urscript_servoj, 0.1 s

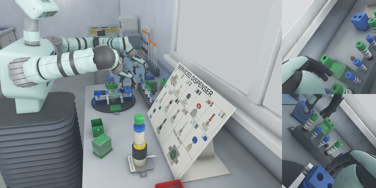R joints 107 40 -91 111 -149 91 -106, 498 -5 77, 1 -1 -100, 100 2 1, 34, tips 13 14 105, 18 60 106, 4 61 106. L joints 80 53 -56 99 84 -87 74, 594 118 111, 0 0 -100, -96 27 0, 51, tips 13 -7 104, 18 -71 105, 3 -71 105. Torso joints 202. Base. Camera 384 -1005 544, 17 88 -45, 98 -19 -1
servoj([1.8691, 0.6935, -1.5969, 1.9450, -2.6073, 1.5884, -1.8438]) # right
rq_move(147) # right
set_thumb([0.013, 0.014, 0.105]) # right
set_index([0.018, 0.060, 0.106]) # right
set_middle([0.004, 0.061, 0.106]) # right
servoj([1.3954, 0.9175, -0.9806, 1.7365, 1.4597, -1.5204, 1.2837]) # left
rq_move(92) # left
set_thumb([0.013, -0.007, 0.104]) # left
set_index([0.018, -0.071, 0.105]) # left
set_middle([0.003, -0.071, 0.105]) # left
set_torso([0.202])
set_base([0.000, 0.000, 0.0000])

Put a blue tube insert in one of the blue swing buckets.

servoj([1.8707, 0.6949, -1.5955, 1.9466, -2.6031, 1.5895, -1.8450]) # right
rq_move(143) # right
set_thumb([0.012, 0.013, 0.105]) # right
set_index([0.018, 0.061, 0.106]) # right
set_middle([0.004, 0.062, 0.106]) # right
servoj([1.3750, 0.9125, -0.9855, 1.7397, 1.4311, -1.5036, 1.2831]) # left
rq_move(162) # left
set_thumb([0.013, -0.019, 0.104]) # left
set_index([0.018, -0.059, 0.105]) # left
set_middle([0.003, -0.059, 0.105]) # left
set_base([0.000, 0.000, -0.0001])
